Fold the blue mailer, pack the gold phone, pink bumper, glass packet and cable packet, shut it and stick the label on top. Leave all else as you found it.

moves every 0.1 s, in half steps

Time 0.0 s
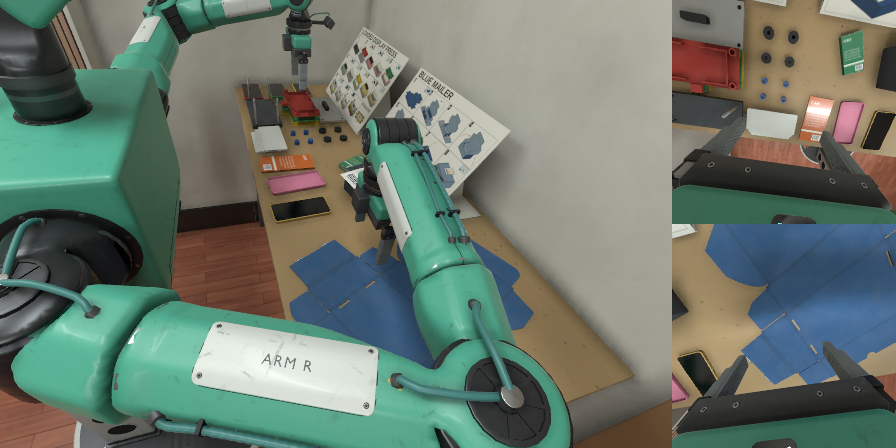C543 R526615365499600500529500404110e536570273 L478590505500600500529500404110e388558507

R499498498 L497498497
B500498502
B498491505
B496482511
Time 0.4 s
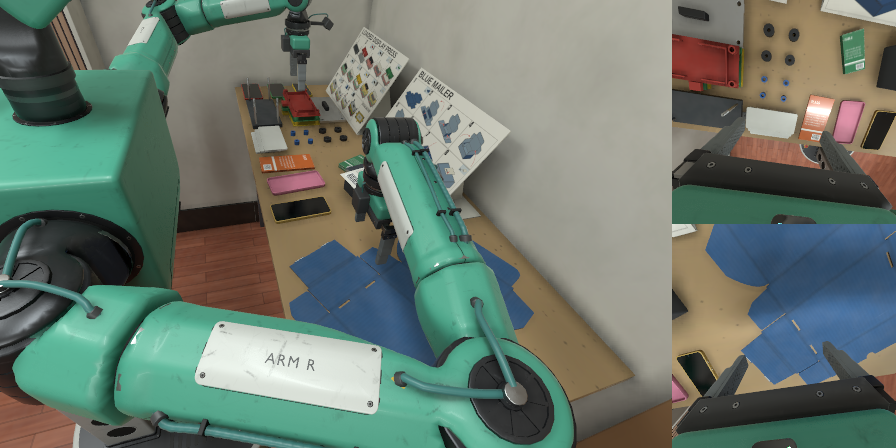C543 R526615364499600499530499404110e537570272 L476590504500600500530500405110e387558506

B495472517
R498498491 L499492493 B494464522
B492456527
B491449531
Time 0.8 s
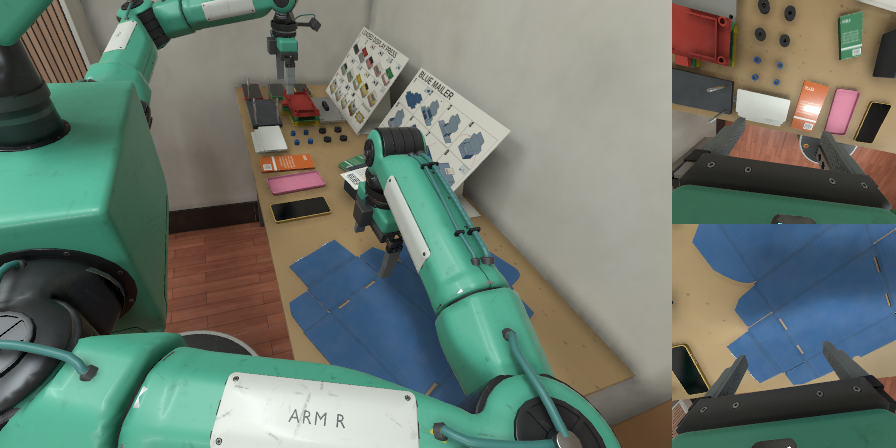C543 R526615356499600500536500407110e543570266 L467590492500600500536500407110e379558490

B491442536
B490437539
B489433541
B489431542
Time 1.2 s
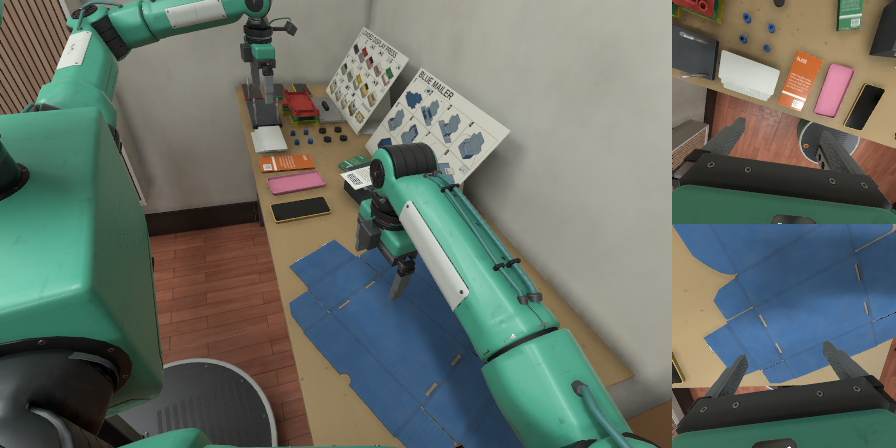C543 R528615343499600500546500411110e554570256 L454590471500600500547500412110e367558461

B489429544
B489428544
B489429543
B489432542
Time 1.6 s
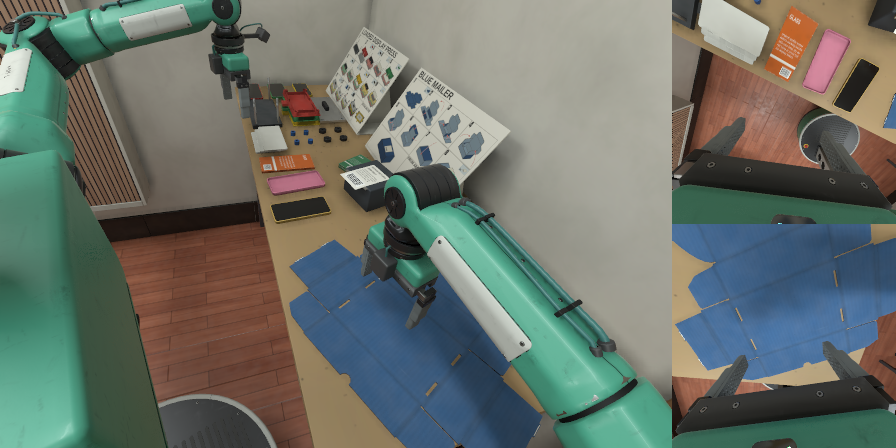C543 R532615329500600499557500418110e569570246 L443590447500600500558500418110e357558426

B489435540
B490440537
B491445534
B492453529
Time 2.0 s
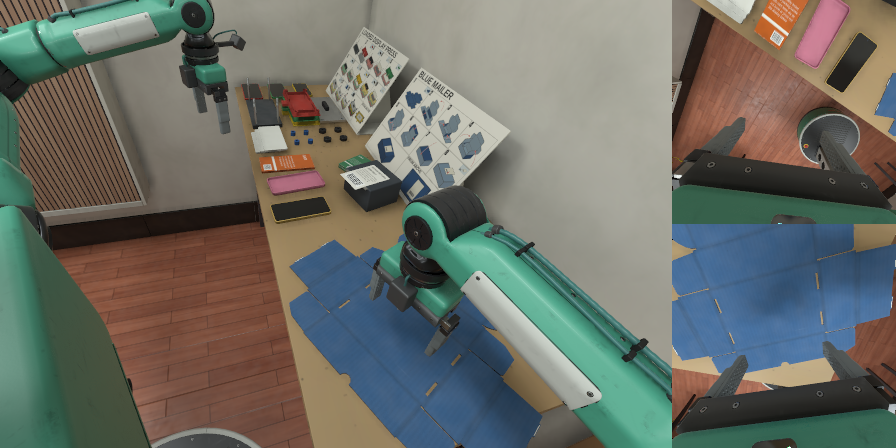C543 R536615318500600500566500425110e582570240 L435589426500600500566500425110e352558395

B493460524
B495469519
B496477514
B498487508
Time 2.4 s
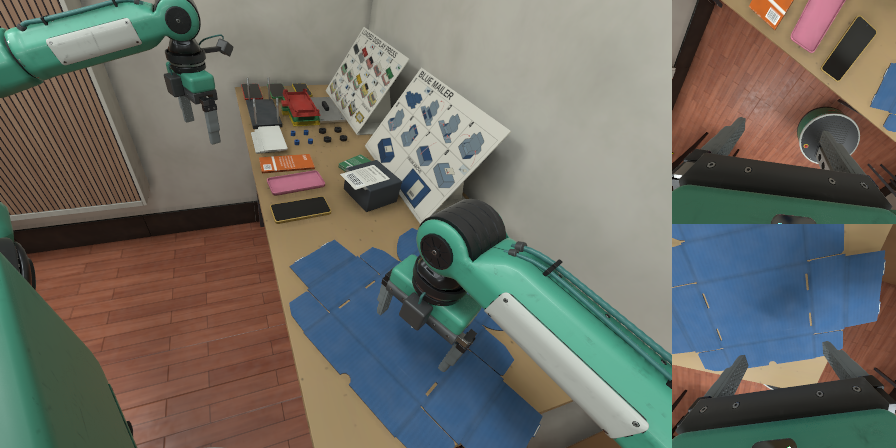C543 R539615313499600500569500428110e590570237 L433590415500600500570500428110e351558378

hold
hold
hold
hold
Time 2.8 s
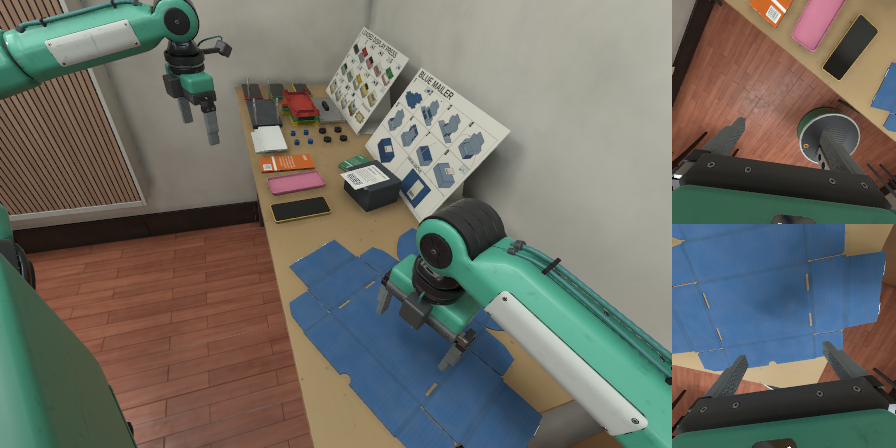C543 R539615313500600499569500428110e591570236 L432590416500600500570500428110e351558376

hold
hold
hold
hold
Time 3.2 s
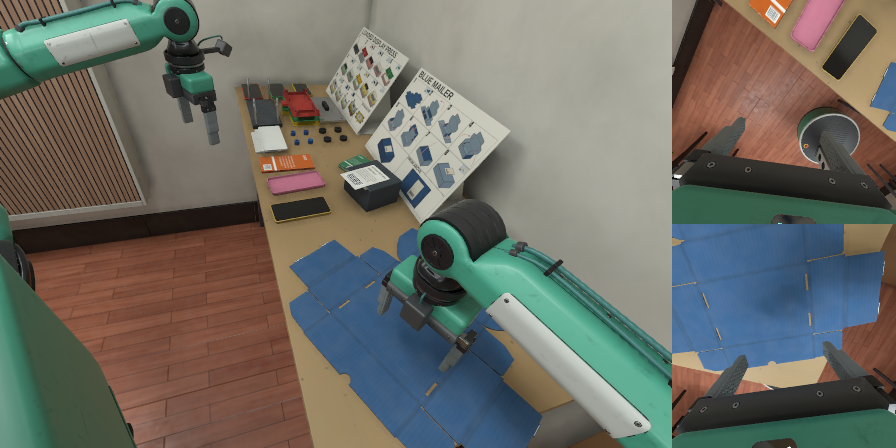C543 R539615313500600499569500428110e591570236 L432590415500600500570500428110e351558376

hold
R501498502503498500500
R503500507507496499500
R505502516512492498500
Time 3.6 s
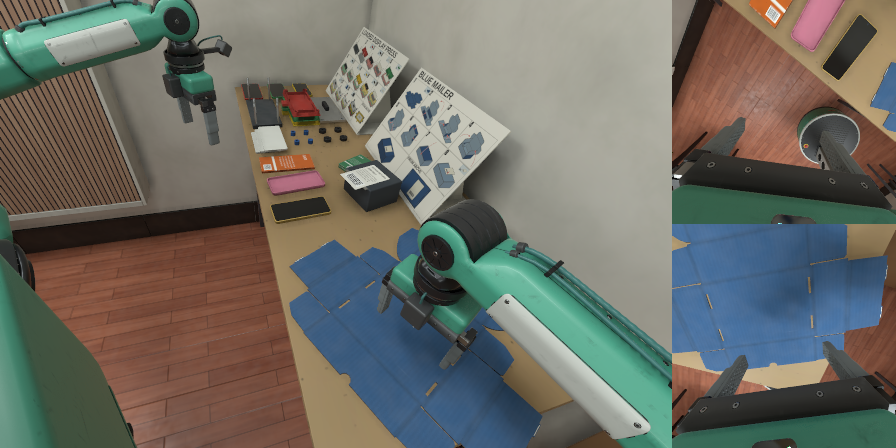C543 R540615314500600502571502429110e591571236 L432590415500600500570500428110e351558376

R507502528516486497500
R510502538523480497500e500502497
R512500547529476494500e502504493
R516496554534472491500e504504489
